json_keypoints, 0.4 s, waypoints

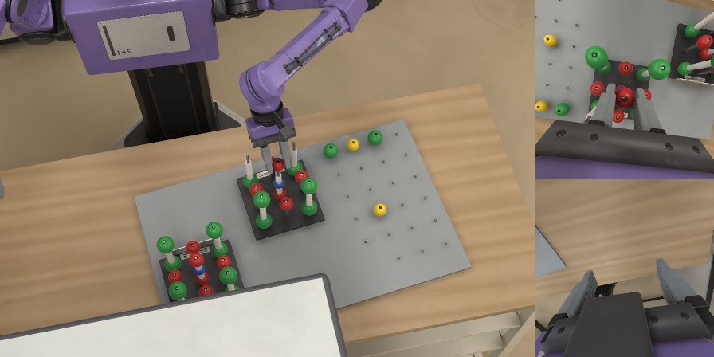R 528 -363 1089, 0 0 -100, 0 -100 0, 94. L 494 268 990, 42 7 -91, 17 -99 0, 29. Base. Camera 1349 203 2542, -47 2 -88, 12 99 -4
{"right": {"points": [528.0, -363.5, 1209.0, 527.9, -306.5, 1089.0, 527.9, -420.5, 1089.0]}, "left": {"points": [443.9, 258.8, 1098.5, 498.0, 243.3, 989.7, 489.5, 292.0, 989.7]}, "base": [0.0, 0.0, 0.000]}

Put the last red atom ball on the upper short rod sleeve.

{"right": {"points": [528.2, -363.2, 1209.2, 528.2, -306.2, 1089.2, 528.2, -420.2, 1089.1]}, "left": {"points": [444.6, 259.9, 1087.7, 498.1, 247.9, 979.0, 491.0, 288.1, 978.8]}, "base": [0.1, -0.1, -0.001]}
